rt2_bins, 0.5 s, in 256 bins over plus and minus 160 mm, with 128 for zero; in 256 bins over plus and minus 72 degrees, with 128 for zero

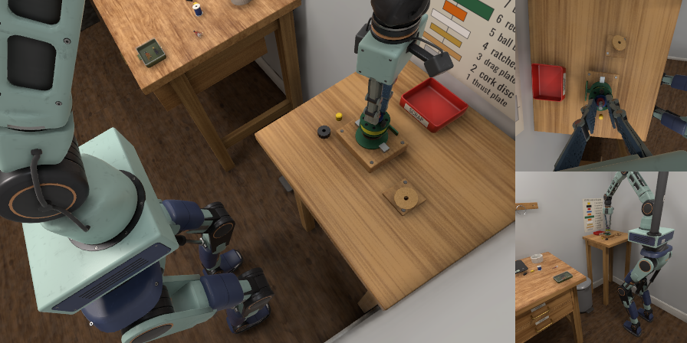R 551 -85 950, -1 0 -100, -93 -37 1, 24. Base. Camera 243 -357 1479, 8 48 -87, 85 -50 -19

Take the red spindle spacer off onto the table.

0 128 129 125 128 128 128 230 128 128 128
